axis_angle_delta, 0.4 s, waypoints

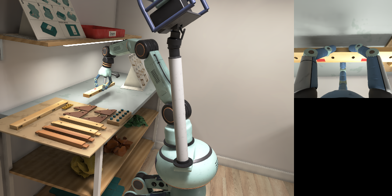R 528 -255 77, 14 1 -99, 50 86 8, 46, tips 0 -29 145, 24 12 145, -32 18 147. Base. Camera -146 1157 534, 23 -92 -31, -95 -28 12

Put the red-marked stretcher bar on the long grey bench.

position: -0.3 -5.4 -3.2; rotation: -0.65 -0.45 0.61 0.9; gripper: 3.1; thumb: 0.0 0.3 -0.1; index: -0.6 0.1 -0.1; middle: 1.1 -0.7 -0.4
base: 0.0 0.0 0.0
